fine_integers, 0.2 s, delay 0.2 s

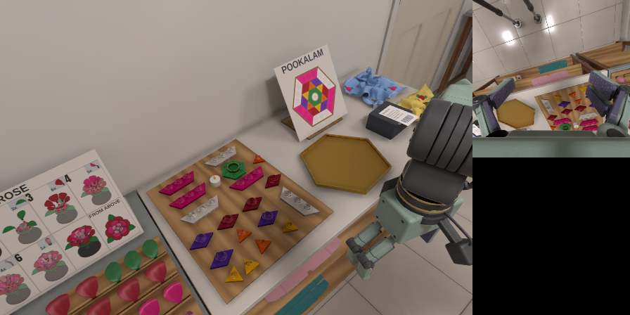R 396 299 303, 0 0 -100, 0 100 0, 120. Base. Camera 248 567 761, 71 -16 -68, -33 -94 -12
39626,29924,30262,-7,31405,37,11993,0,0,0

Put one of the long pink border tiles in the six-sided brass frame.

39668,29998,30213,-5,31416,12,11997,4341,4730,182
